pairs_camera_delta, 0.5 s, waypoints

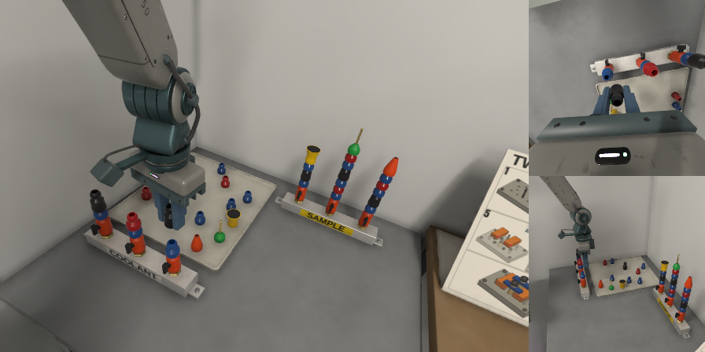R -161 72 484, -14 79 60, -85 -40 33, 23. Base. Camera 1335, 14 -79 -60

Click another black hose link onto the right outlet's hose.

position x=+5 y=+17 z=-20 rotation rx=-0.4 ry=+0.0 rz=+0.0 grip=-23 | base forward=+0 left=+0 turn_left=+0.0
